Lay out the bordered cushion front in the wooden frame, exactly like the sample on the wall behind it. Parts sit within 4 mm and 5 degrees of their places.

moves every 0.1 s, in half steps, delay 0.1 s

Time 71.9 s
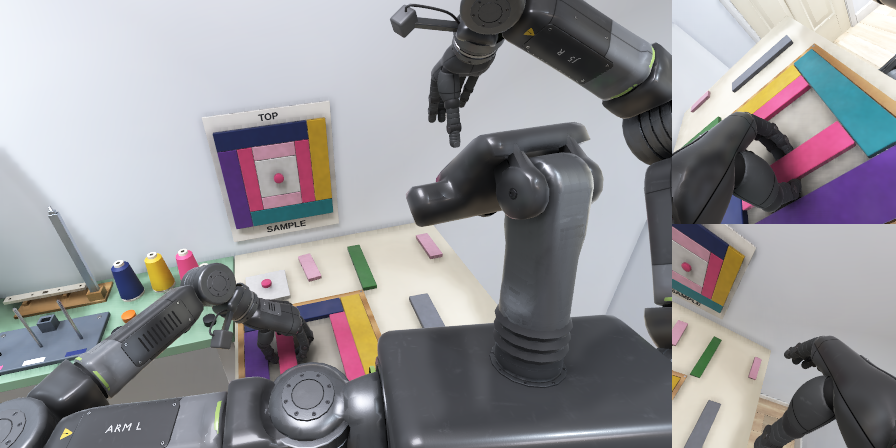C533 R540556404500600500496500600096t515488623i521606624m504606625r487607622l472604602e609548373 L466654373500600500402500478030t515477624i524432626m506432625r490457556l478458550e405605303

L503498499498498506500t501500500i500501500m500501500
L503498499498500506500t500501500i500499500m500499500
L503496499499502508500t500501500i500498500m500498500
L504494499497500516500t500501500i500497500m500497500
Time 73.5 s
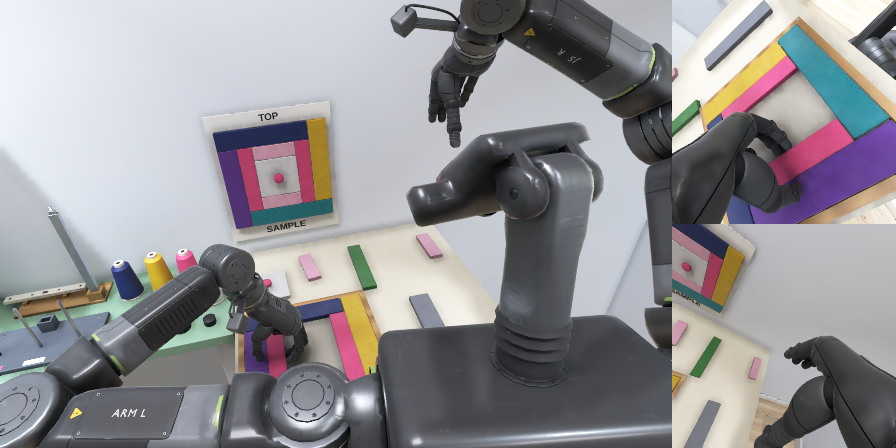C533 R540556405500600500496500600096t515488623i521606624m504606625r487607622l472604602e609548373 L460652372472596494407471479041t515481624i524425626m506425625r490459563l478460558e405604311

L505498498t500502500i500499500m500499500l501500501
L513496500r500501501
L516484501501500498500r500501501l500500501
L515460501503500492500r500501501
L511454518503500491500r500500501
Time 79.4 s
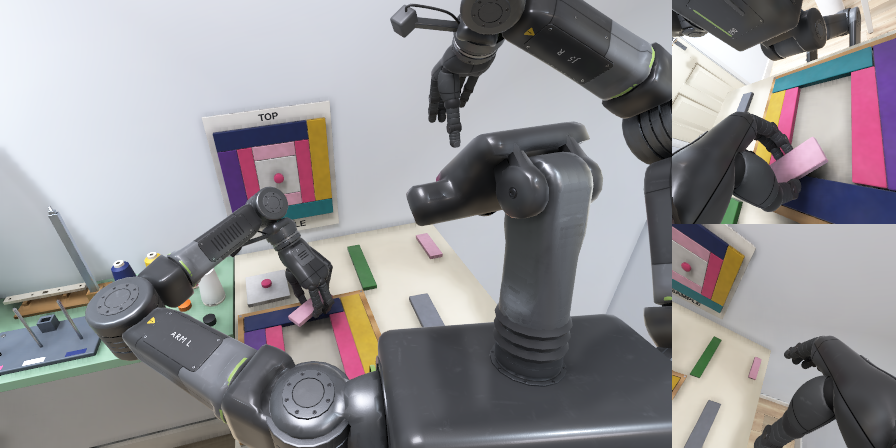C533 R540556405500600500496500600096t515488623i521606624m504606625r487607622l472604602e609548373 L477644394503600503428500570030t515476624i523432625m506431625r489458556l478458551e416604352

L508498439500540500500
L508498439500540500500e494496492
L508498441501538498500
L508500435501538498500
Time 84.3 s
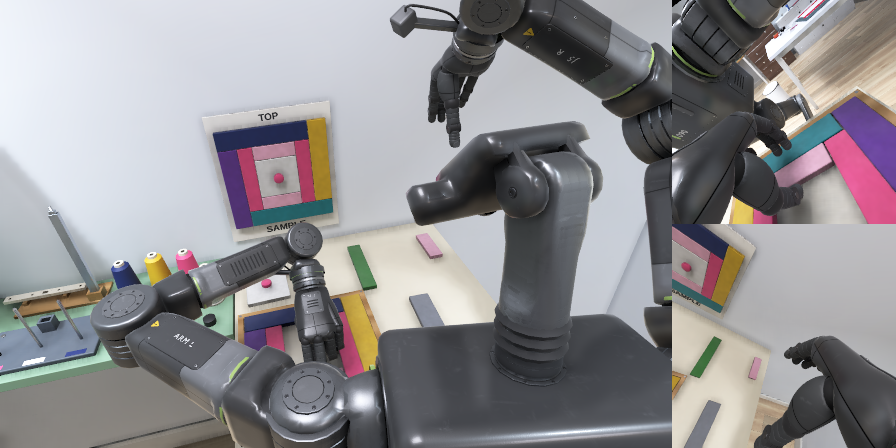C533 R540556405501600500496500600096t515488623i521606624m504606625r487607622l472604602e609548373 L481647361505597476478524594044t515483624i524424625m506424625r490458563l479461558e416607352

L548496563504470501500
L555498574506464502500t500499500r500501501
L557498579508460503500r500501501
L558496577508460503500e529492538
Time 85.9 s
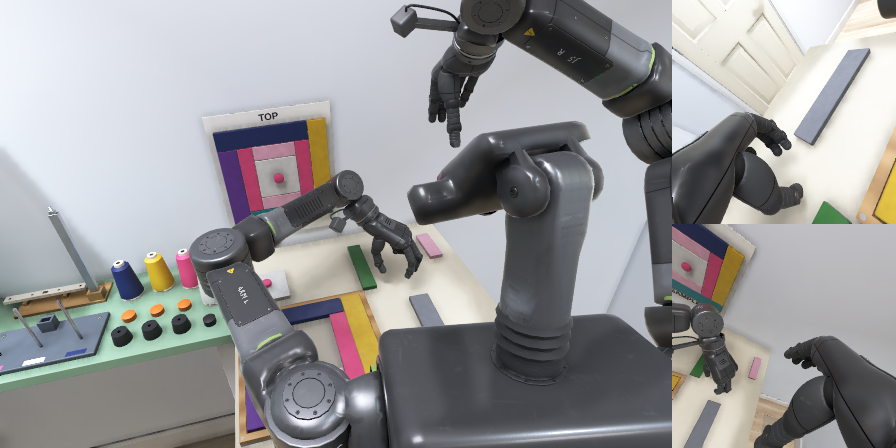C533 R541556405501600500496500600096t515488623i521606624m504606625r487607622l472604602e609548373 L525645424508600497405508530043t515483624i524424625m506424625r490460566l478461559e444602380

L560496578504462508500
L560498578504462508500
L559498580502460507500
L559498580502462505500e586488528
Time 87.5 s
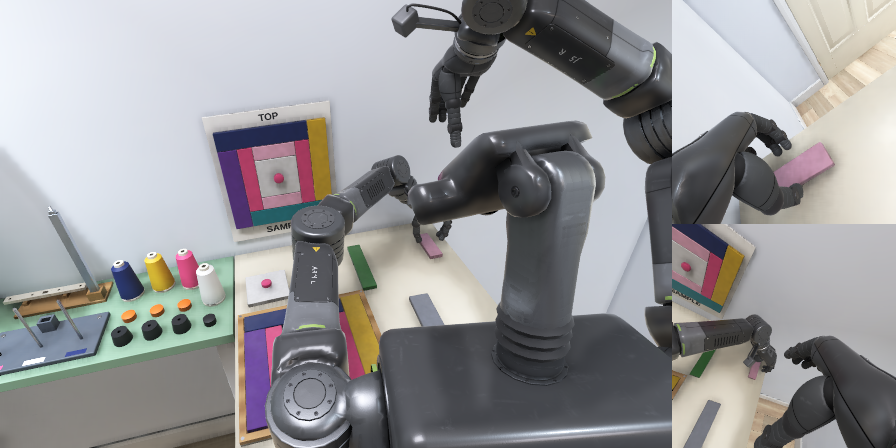C533 R541556405500600500496500600096t515488623i521606624m504606625r487607622l472604602e609548373 L551651459500600500402500479043t515482624i524424625m506424625r490460566l478461559e485601392

L501526498
L501520498
hold
hold
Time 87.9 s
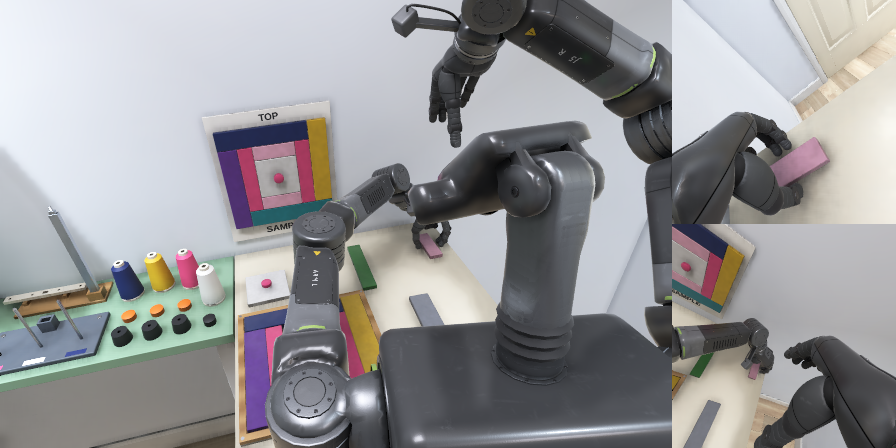C533 R541556405500600500496500600096t515488623i521606624m504606625r487607622l472604602e609548373 L551656460500600500402500479043t515482624i524424625m506424625r490460566l478461559e485604392

hold
hold
hold
L497498497
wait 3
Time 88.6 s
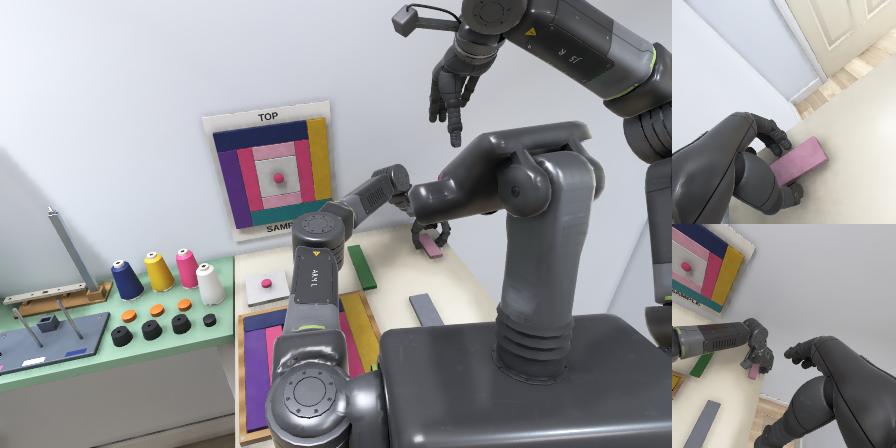C533 R541556405500600500496500600096t515488623i521606624m504606625r487607622l472604602e609548373 L551656459500600500402500479043t515482624i524424625m506424625r490460566l478461559e485604392

Lt500497500i500502500m500503500
Lt500492500i500508500m500508500
Lt500488500i500511500m500512500
Lt500489500i500511500m500511500
Lt500498499i500499499m500500499
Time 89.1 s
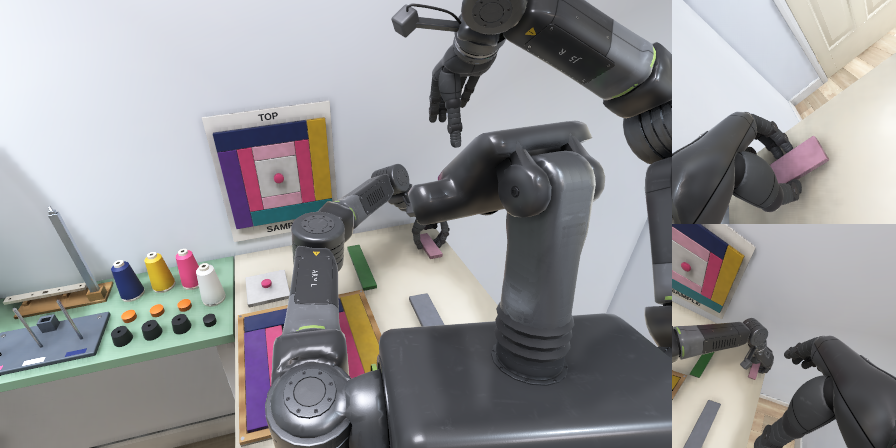C533 R541556405500600500496500600096t515488623i521606624m504606625r487607622l472604602e609548373 L551656459500600500402500479032t515477625i524430625m506430626r490460566l478461559e485604392

Lt501493498i499500499m500500498r500499498l501500498
Lt501488497i499502499m500502498r500500497
Lt501490497i499504499m500504498r500500497l501500497
L499492496t501490498i499507499m500507498r500500497
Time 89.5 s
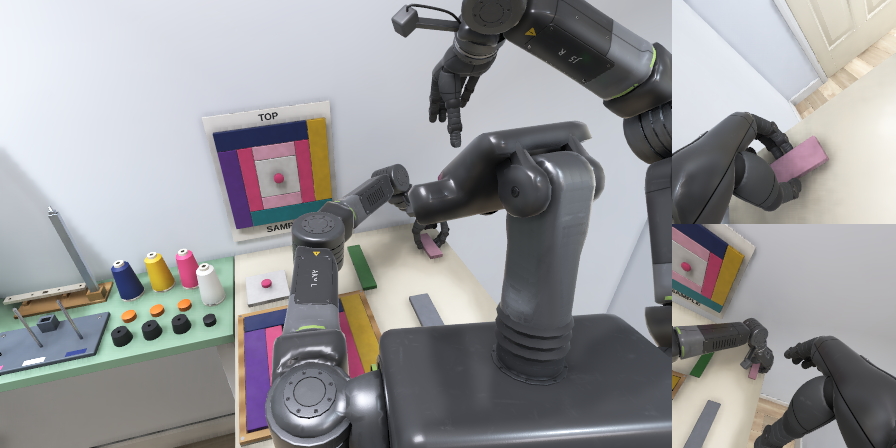C533 R541556405500600500496500600096t515488623i521606624m504606625r487607622l472604602e609548373 L551656459500600500402500479031t515476624i524430625m506430625r490460564l479461558e485604392

L498466495r500500497l501500498
L496442494500502500500t500490498r500500497l500500498
L488442485500506500500t500489498i500505499m500505499r500500497l500500498
L481462476500512500500e475478498
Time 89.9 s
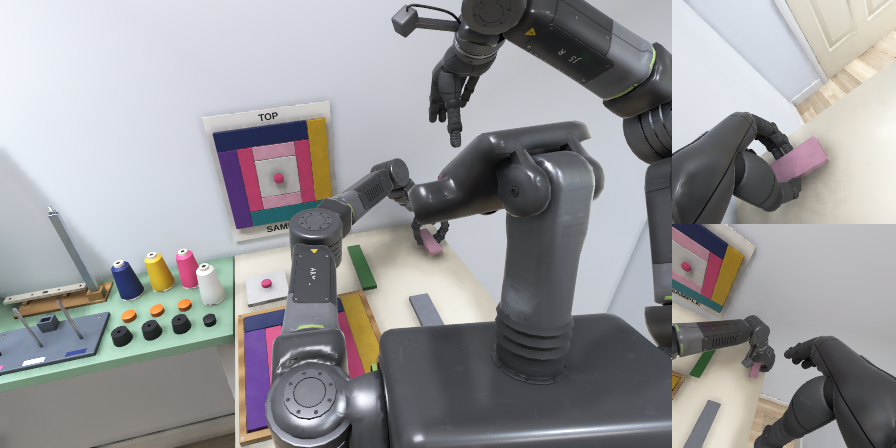C533 R541556405500600500496500600096t515488623i521606624m504606625r487607622l472604602e609548373 L550650459500600500402500479030t515476624i523431625m506431625r490460561l479461555e484601392

L469478468500518500500r500499497l500499498e460486494
L459484460500524500500e451492494
L448488448500532500500
L439492439500538500500t501489498r500499499l500499498
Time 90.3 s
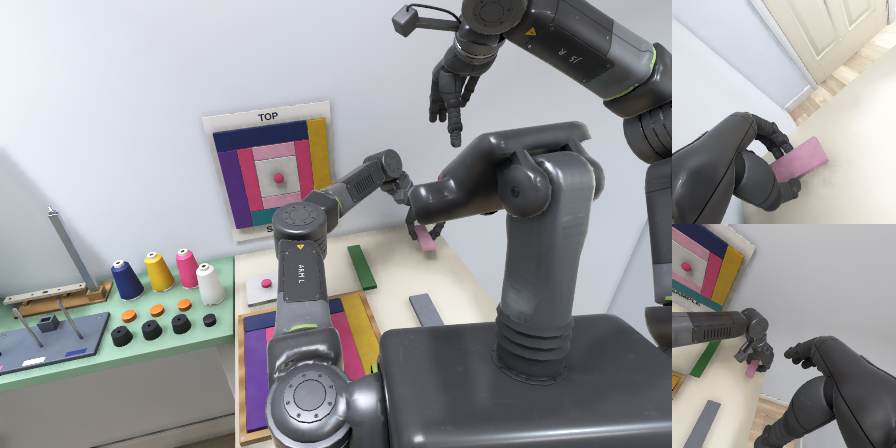C533 R541556405500600500496500600096t515488623i521606624m504606625r487607622l472604602e609548373 L545645454500600500400500491030t515476624i524431625m506431625r490459558l478460553e476597391

L436496435501540498500
L435496437503540499500
L435498437502540501500r499499499e440504479
L436500435500542500500e446502479
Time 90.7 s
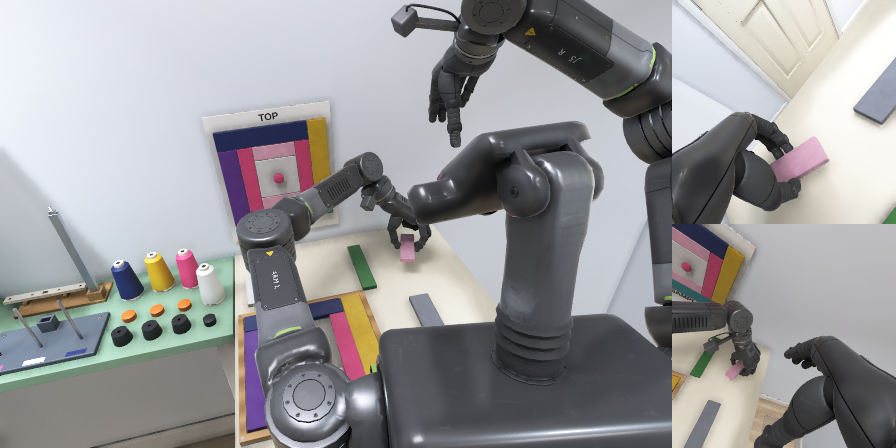C533 R541556404500600500496500600096t515488623i521606624m504606625r487607622l472604602e609548373 L532644442501600502402500517030t515476624i524431625m506431625r490459557l478459551e461599388

L438500436500542500500
L438500436500542500500
L436498435500540500500
L436498435500540500500
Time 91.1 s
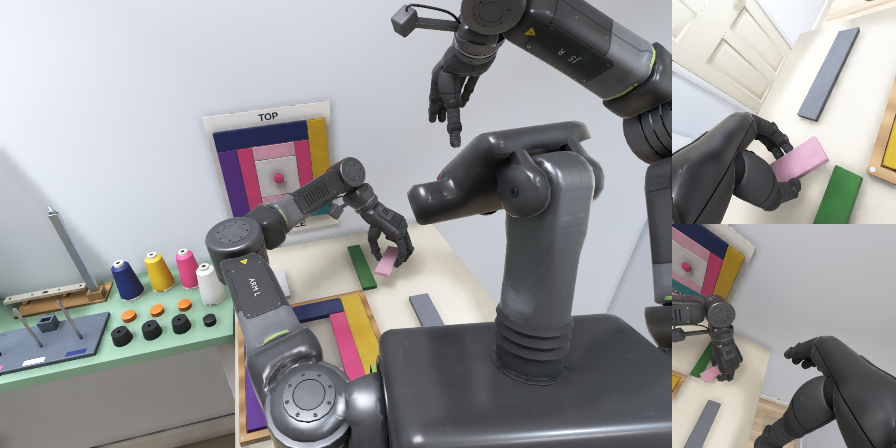C533 R541556404500600500496500600096t515488623i521606624m504606625r487607622l472604602e609548373 L519644429501600503410500545030t515476624i524431625m506431625r490458556l478459551e450599383

L437498438500540500500e458502475
L437498438500542500500e459500473
L437498438500542500500e459500471
L436498435500542500500e460504469
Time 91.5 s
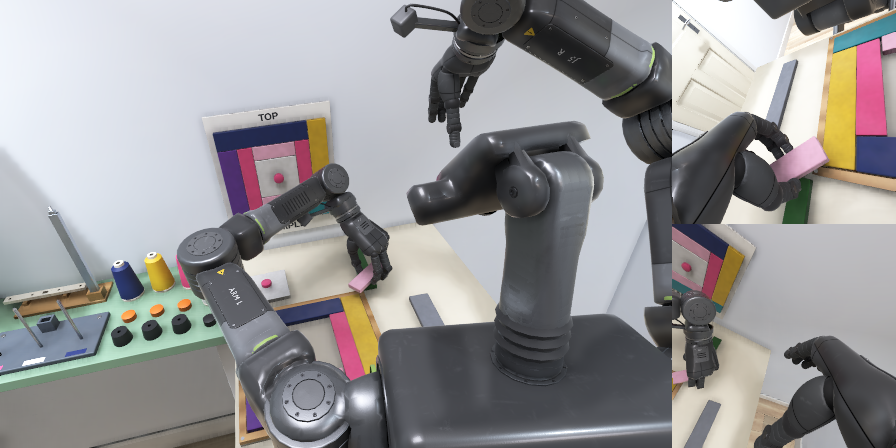C533 R540556405500600500496500600096t515488623i521606624m504606625r487607622l472604602e609548373 L506644417503600503426500568030t515476624i524431625m506431625r490458556l478459551e440600377

L438498436500542500500e461504467
L438500436498540499500e461504465
L439500439498540499500e462504463
L437498438500540500500e463502462
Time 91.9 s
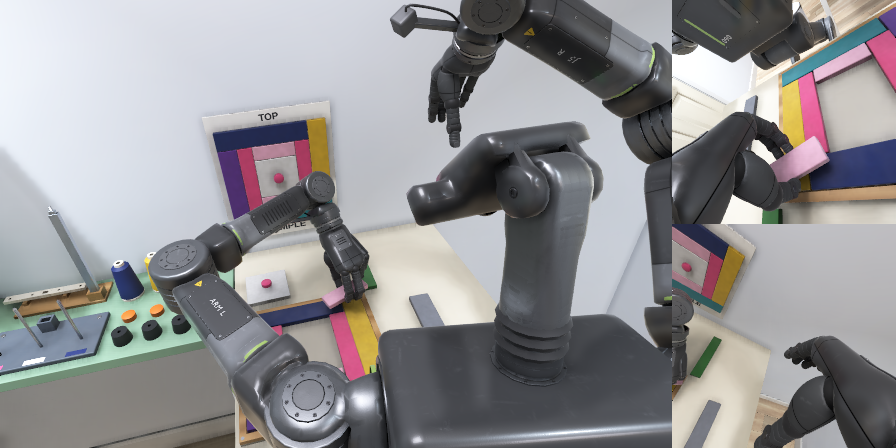C533 R540556404500600500496500600096t515488623i521606624m504606625r487607622l472604602e609548373 L493644404505600503449500586030t515476624i524431625m506431625r490458556l478459551e431601370

L434502435500538500500t502489498r500499500e459506454
L432508434500532500500e455508446
L447516446498522499500e463510453
L468520465497512501500
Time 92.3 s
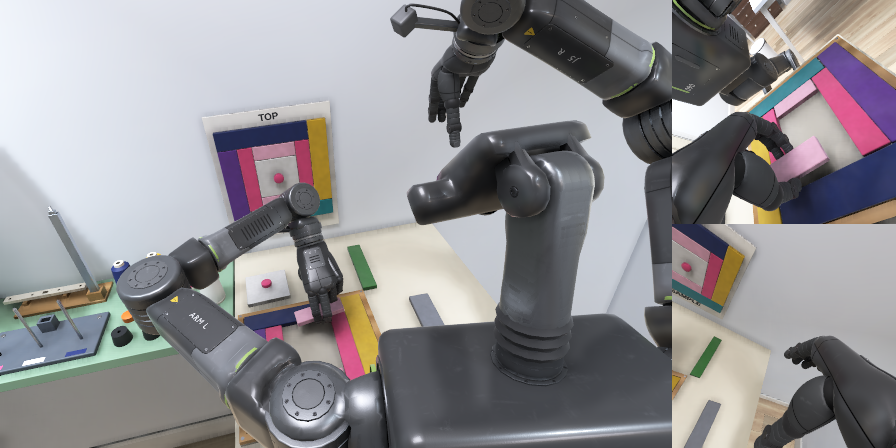C533 R540556405500600500496500600096t515488623i521606624m504606625r487607622l472604602e609548373 L480645391506600502473499596030t516476624i524431625m506431625r490457556l478459551e422602360

L486514485
hold
hold
hold
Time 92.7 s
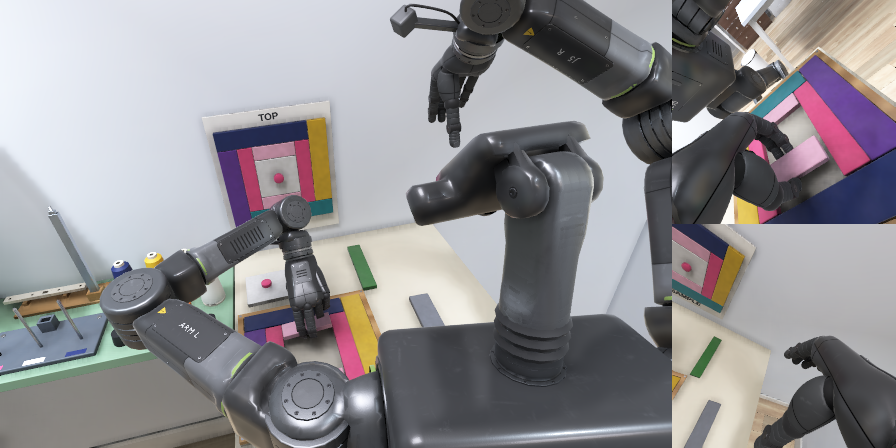C533 R540556405500600500496500600096t515488623i521606624m504606625r487607622l472604602e609548373 L475648387506600501478500598030t516476624i524431625m506431625r490457556l478459551e419603356

hold
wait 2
L504498499
hold
hold
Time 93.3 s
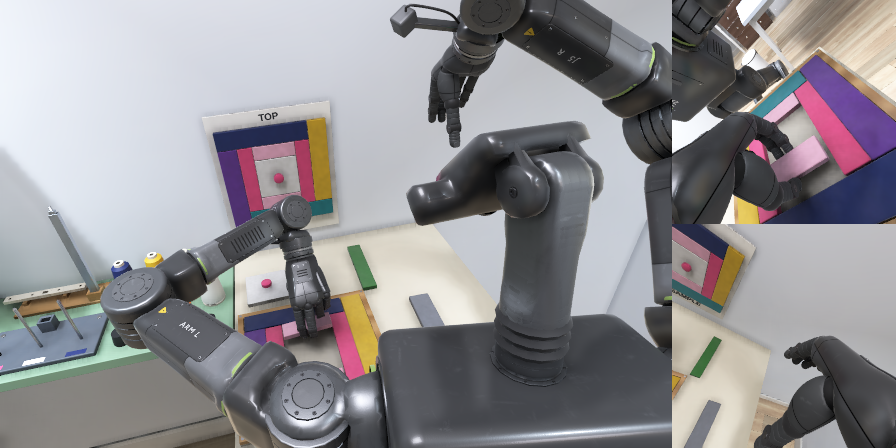C533 R540556405500600500496500600096t515488623i521606624m504606625r487607622l472604602e609548373 L475648387506600501478501598030t516476624i524431625m506431625r490457556l478459551e419603357

hold
L503502499
L503508499503502499500
L503510497
L501510496
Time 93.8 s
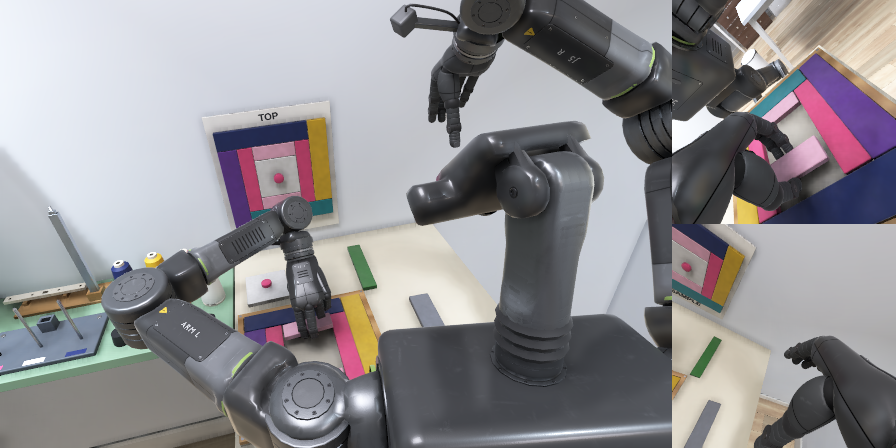C533 R540556404500600500496500600096t515488623i521606624m504606625r487607622l472604602e609548373 L475649387506600501478500598030t516476624i524431625m506431625r490457556l478459551e419603357

L499510497
L499508497
L501508498499500504500
L503510499498500506500
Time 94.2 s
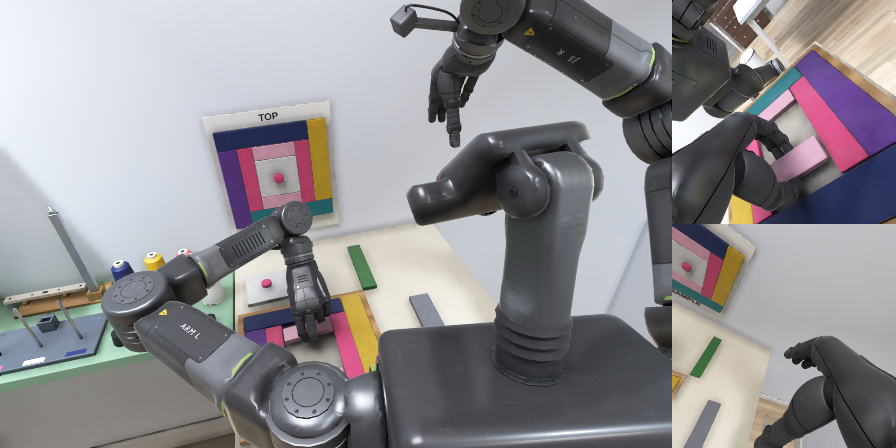C533 R540556405500600500496500600096t515488623i521606624m504606625r487607622l472604602e609548373 L475652387506600502479500598030t516476624i524431625m506431625r490457556l478459551e419604356

L504510499499500508500
L504508499499500508500
L504504499500500506500
hold
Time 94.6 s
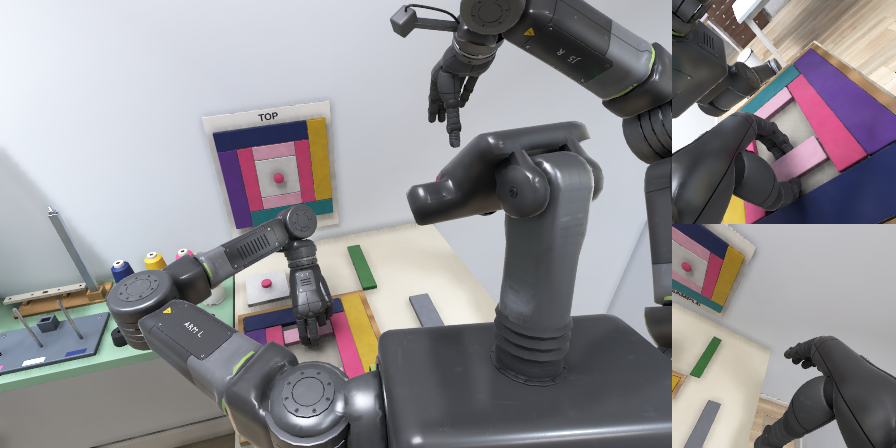C533 R540556405500600500496500600096t515488623i521606624m504606625r487607622l472604602e609548373 L475654387502600501479500598030t516476624i524431625m506431625r490457556l478459551e420605358

hold
L501498498502500501500t500492498i499504499m499504499
L501498496504500501500t500497500i500501500m500501500
L501496496506500502500t500501500i500499500m500499500
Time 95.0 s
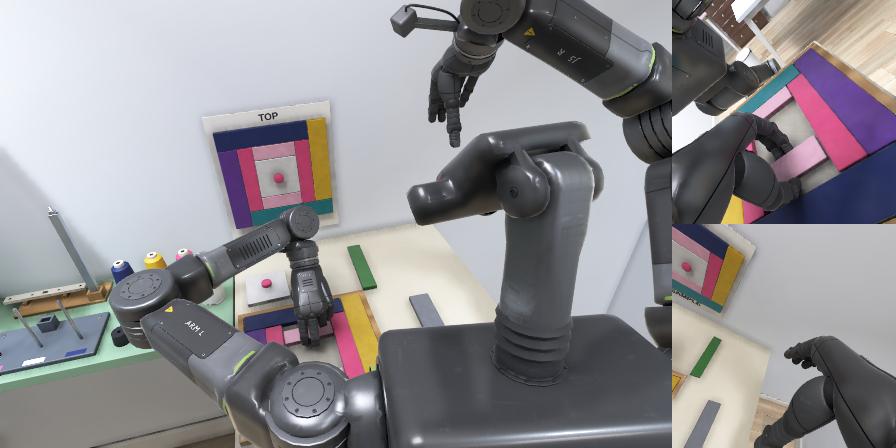C533 R540556405500600500496500600096t515488623i521606624m504606625r487607622l472604602e609548373 L475654387500600501479499598030t516476624i524430625m506431625r490457556l478459551e421605358

L503496497508500503500t500501500i500498500
L503494497516500503500t500501500i500498500m500498500
L504492495524500504500t500502500i500497500m500497500
L503490492530500506500t500503500i500496500m500496500
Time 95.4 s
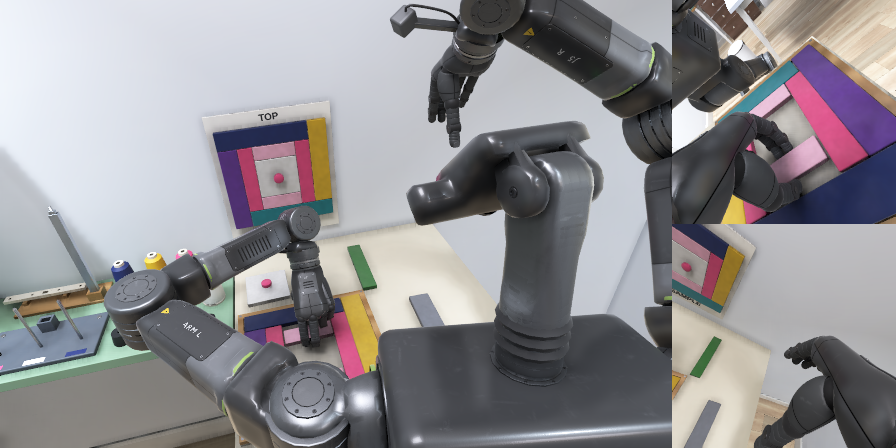C533 R540556405500600500496500600096t515488623i521606624m504606625r487607622l472604602e609548373 L475654387498600509479491597034t516478625i524428625m506429625r490457556l478459551e420604357

L502490494530498506500i500497500r500502502l500501502
L501490504523498506500i500499500r500501504l501502505
L497494516514500503500r500503505e499490497
L495496526506500502500r500501506
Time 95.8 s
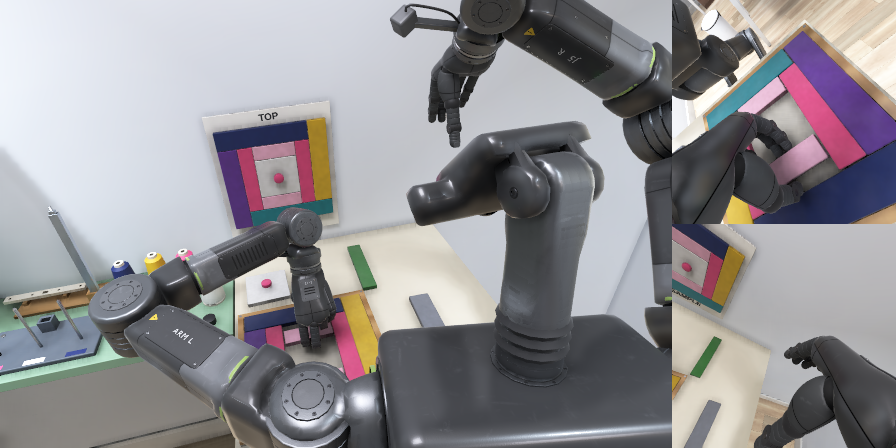C533 R540556404500600500496500600096t515488623i521606624m504606625r487607622l472604602e609548373 L475652388494596527479472594040t516481625i524425625m506425625r490459559l478460554e417603353

L495498528l500500502
L498496518r500499503l500500502
L500498506r500500502
Lr500500502l500500502
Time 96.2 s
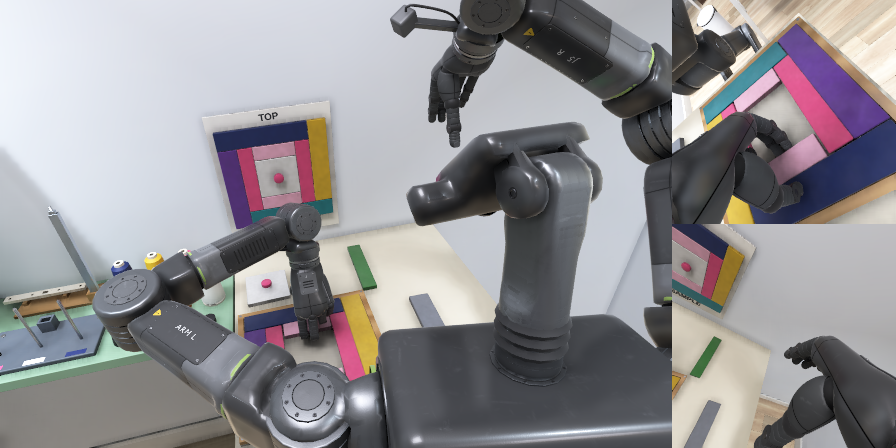C533 R540556405500600500496500600096t515488623i521606624m504606625r487607622l472604602e609548373 L474652393494596528479471593041t516481625i524424626m506424626r490460564l478461557e418602355

Li500502500m500502500
hold
L504498495t500497500l501500501
L504498489t500493499i499504500m500504499r500500499l501500500
L505484485498500499500t500489498i499506499m500506498r500500497l501500497
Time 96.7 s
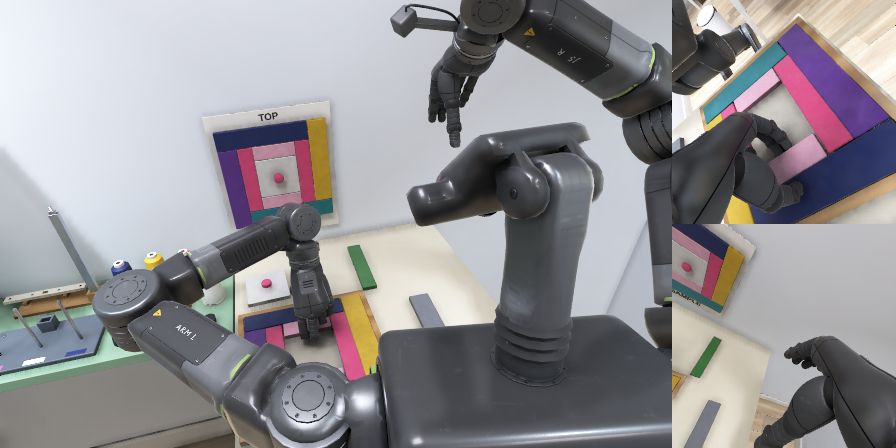C533 R540556404500600500496500600096t515488623i521606624m504606625r487607622l472604602e609548373 L474652392494596528479471593041t516480625i524424626m506424626r490460566l478461559e418602355

L505460487492500497500t500488498i499506499m500506499l501500497
L499454497491496497500t500491498i500505499m500505499r500500497
L486470516490486499500t499507501i501499500m500499501r500500502l500500502
L474490533492476499500i501497501r500500502l500500502
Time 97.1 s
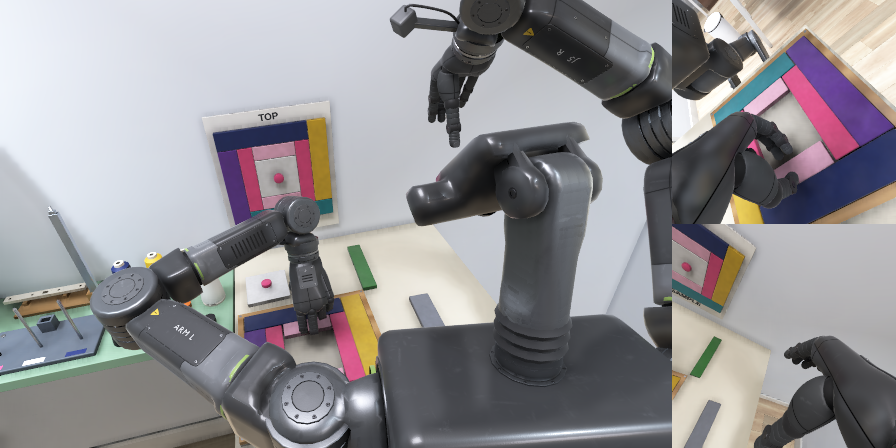C533 R540556404501600500496500600096t515488623i521606624m504606625r487607622l472604602e609548373 L474646391495597524478475594021t516467623i523431625m506431624r490460563l479461556e418601354

L468498544492468497500r500500502
L464498549491464497500r500500501l500500502e504496506
L464496549491464497500r500500501
L463494551493466495500
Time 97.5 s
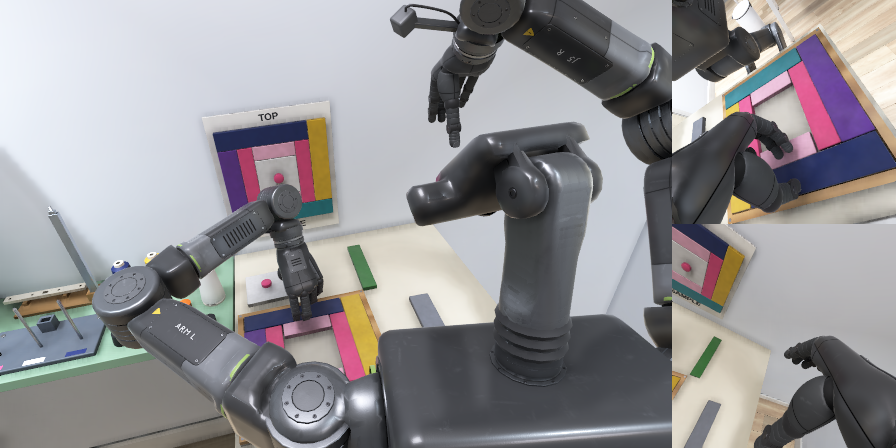C533 R540556405501600500496500600096t515488623i521606624m504606625r487607622l472604602e609548373 L468646399493598516458482589033t514477624i524428626m506429625r490460565l479461559e418601355

L464496549493466495500
L463496551493464495500
L463496551493464495500
L464496549494466494500
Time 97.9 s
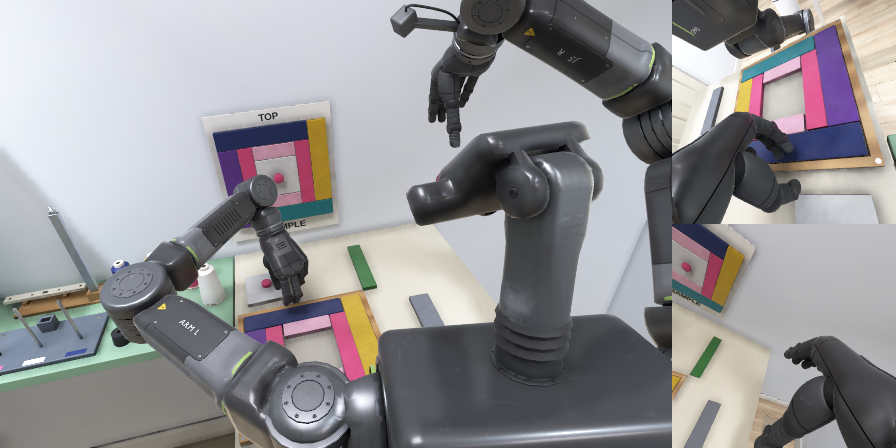C533 R540556405500600500496500600096t515488623i521606624m504606625r487607622l472604602e609548373 L460645409493599508437489577033t514477624i524428626m506429625r490460566l479461560e420601358

L462496548494466494500
L462496548496464492500
L464496549496466492500
L469500540498470495500
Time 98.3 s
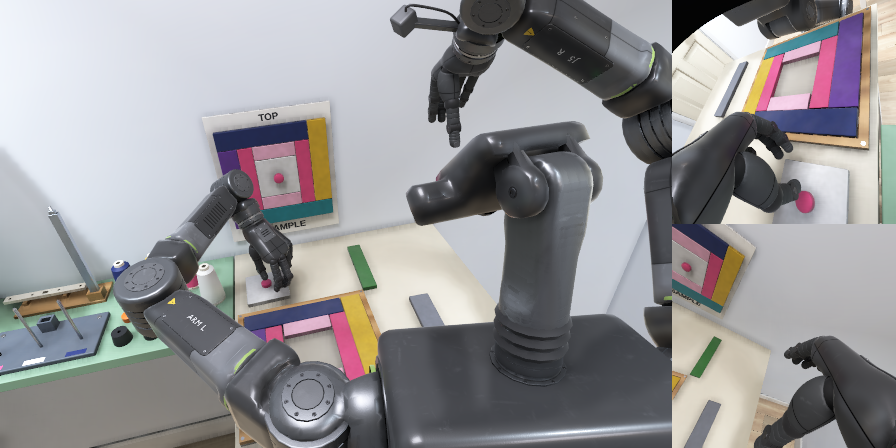C533 R540556405500600500496500600096t515488623i521606624m504606625r487607622l472604602e609548373 L452645419497600502420496560033t514477624i524428626m506429625r490460566l479461560e423602361

L481508525497480497500
L490510511
L499504504e505496504
L500498500502500501500
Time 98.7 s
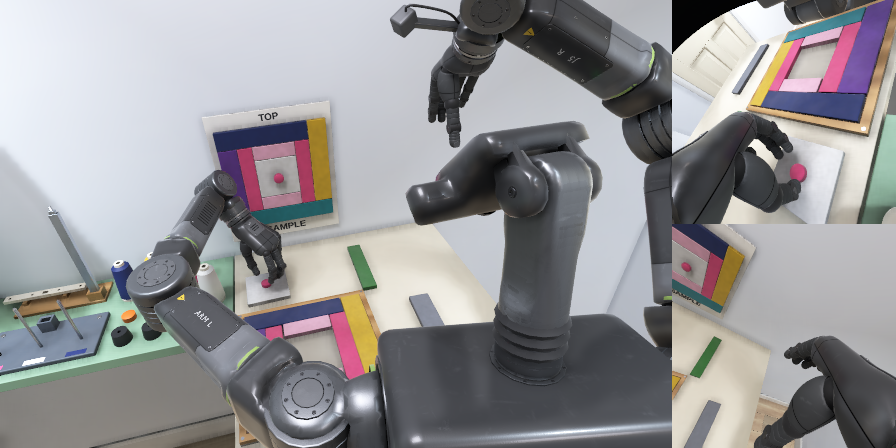C533 R540556405500600500496500600096t515488623i521606624m504606625r487607622l472604602e609548373 L448647425500600499411500546033t514477624i524428626m506429625r490460566l479461560e426603365

L503496499
hold
L503500499
L503510499
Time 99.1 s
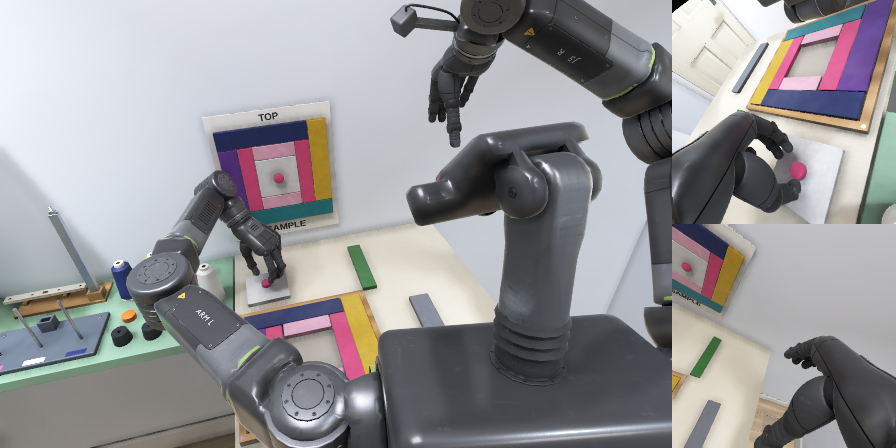C533 R540556404500600500496500600096t515488623i521606624m504606625r487607622l472604602e609548373 L447647426500600500411500546033t514477624i524428626m506429625r490460566l479461560e426602365

L503520499
L503526499
L501524498
L501514498
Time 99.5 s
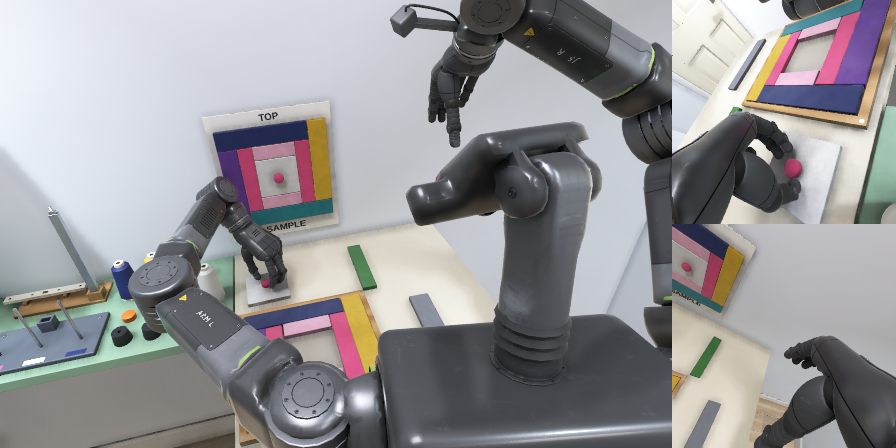C533 R540556405500600500496500600096t515488623i521606624m504606625r487607622l472604602e609548373 L447651426500600500411500546033t514477624i524428626m506429625r490460566l479461560e426604365

hold
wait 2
Lt501495500i500507500m500505500
Lt501490500i500512500m500511500
Lt500489500i500513500m500512500
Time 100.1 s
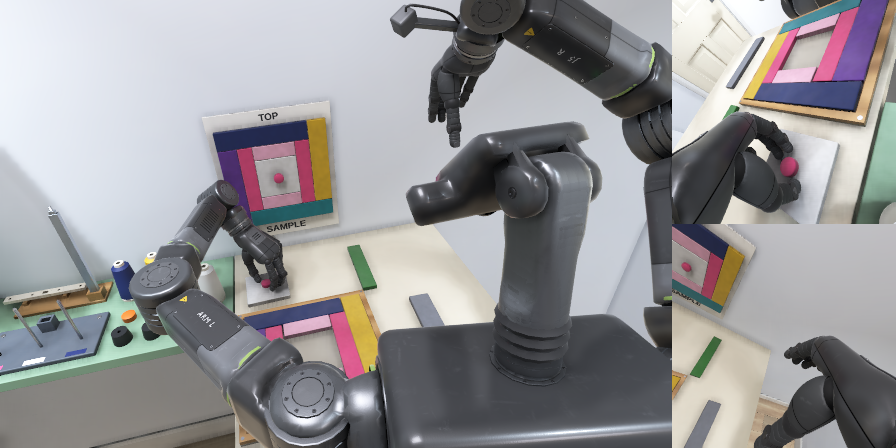C533 R540556404500600500496500600096t515488623i521606624m504606625r487607622l472604602e609548373 L447653426500600500411500546031t515476624i524430626m506430625r490460566l479461560e426605365

Lt500491500i500507499m500505500
Lt500500499i499502499m500501499
Lt501495498i498503498m500502498r500500499l500500499
Lt501490496i498505498m500505497r500500497l501500497
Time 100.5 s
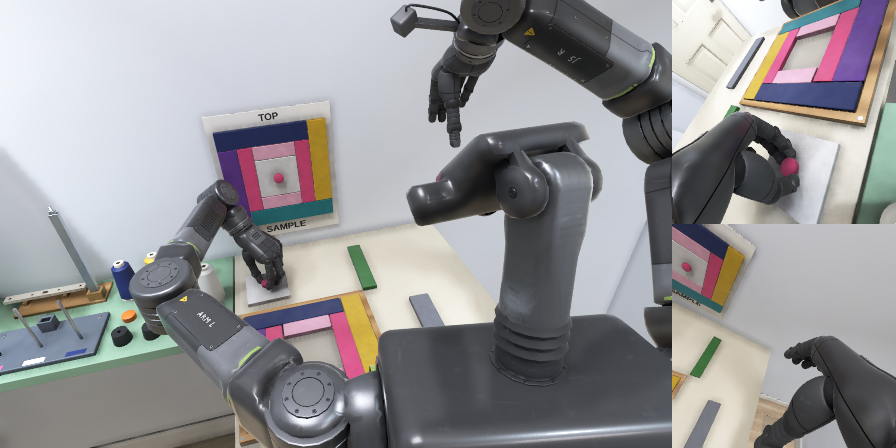C533 R540556404500600500496500600096t515488623i521606624m504606625r487607622l472604602e609548373 L447653426500600500411500547018t515471625i525438626m507437626r490460566l479461560e426605365

Lt501489497i499506498
Lr500500497l501499497
Lr500500497l501500497
L503486497r500500497l500500498
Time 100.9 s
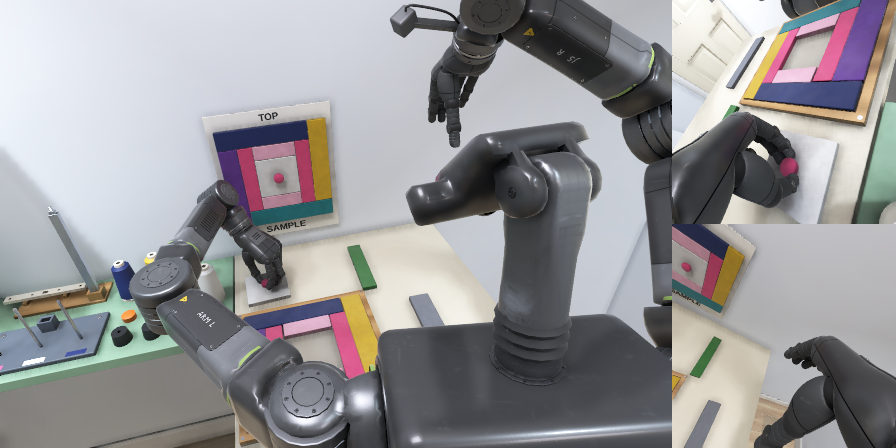C533 R540556405500600500496500600096t515488623i521606624m504606625r487607622l472604602e609548373 L447653426500600500411500547017t515470624i524439625m507438625r490460563l479461557e426605365

L503464497r500500497l500500498
L506448489
L512446477r500499497l500499498
L521460465
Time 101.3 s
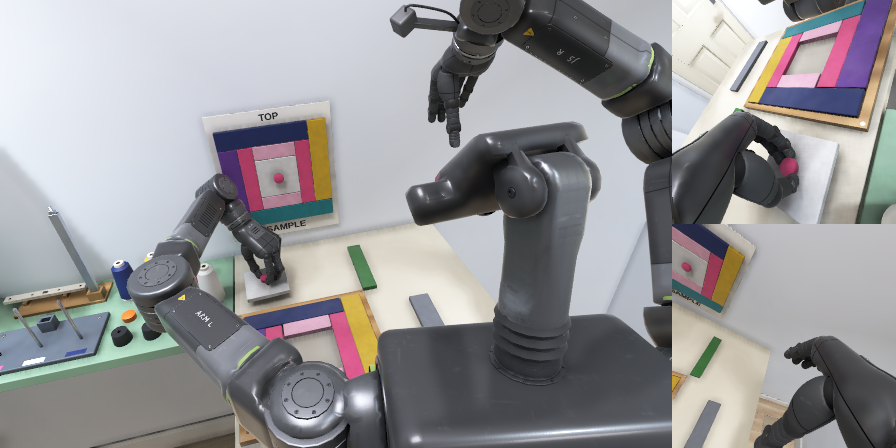C533 R540556405501600500496500600096t515488623i521606624m504606625r487607622l472604602e609548373 L448647425500600500411500547017t515470624i524439625m507438625r490460559l479460554e425603364

L527474459e477490469
L534486444r500499499l500499498e471494462
L546490423498502499500e463498443
L558494406499502497500
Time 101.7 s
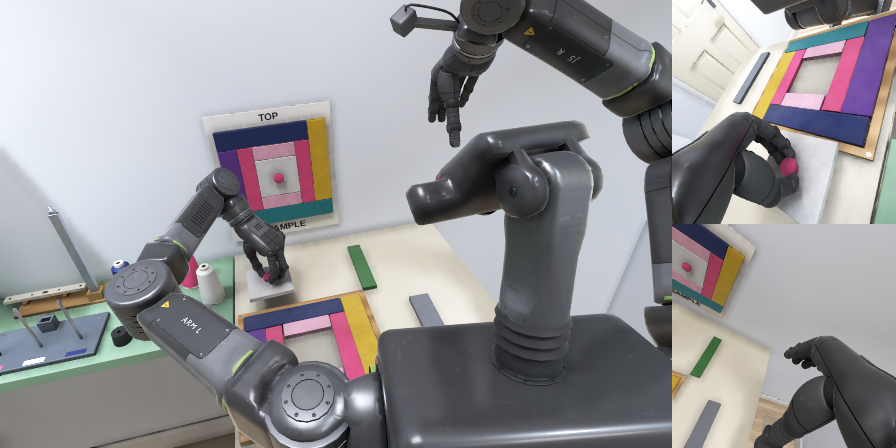C533 R540556404500600500496500600096t515488623i521606624m504606625r487607622l472604602e609548373 L452642417500600500412499547017t515470624i524439625m507438625r490459557l478459552e420601357

L563494399499502497500r499499499
L564496395499502497500
L563498397499502497500
L562502401499502497500
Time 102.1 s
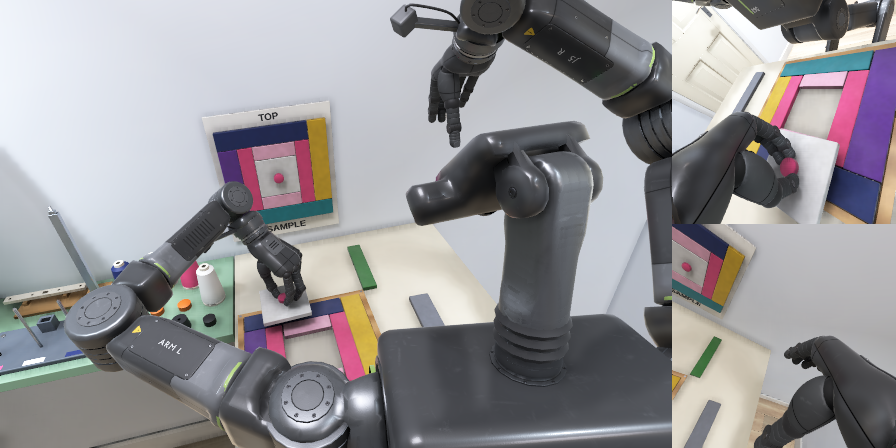C533 R540556404500600500496500600096t515488623i521606624m504606625r487607622l472604602e609548373 L464641398500600500412500548017t515470624i524439625m507438625r490458556l478459551e412602344

L559508404
L550514418e488498462
L535520442499500497500
L519516471
